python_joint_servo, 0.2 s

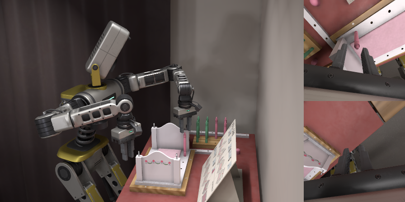R joints 120 68 -102 101 -76 102 -130, 411 -350 282, 0 1 -100, -28 -96 -1, 21. L joints 101 44 -97 106 97 -88 29, 432 174 186, 0 0 -100, -52 -85 0, 32. Torso joints 368. Base. Camera 1107 -1484 951, -43 84 -32, 89 45 -3
right.servo_j([2.086, 1.178, -1.787, 1.755, -1.320, 1.787, -2.271])
right.gripper.move(0.021)
left.servo_j([1.756, 0.773, -1.697, 1.844, 1.696, -1.535, 0.513])
left.gripper.move(0.032)
torso.move(0.368)
base.move(0.000, 0.000, 0.000)

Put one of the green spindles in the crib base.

right.servo_j([2.085, 1.179, -1.788, 1.756, -1.321, 1.786, -2.271])
left.servo_j([1.804, 0.874, -1.671, 1.828, 1.733, -1.606, 0.288])
base.move(0.000, 0.000, 0.001)
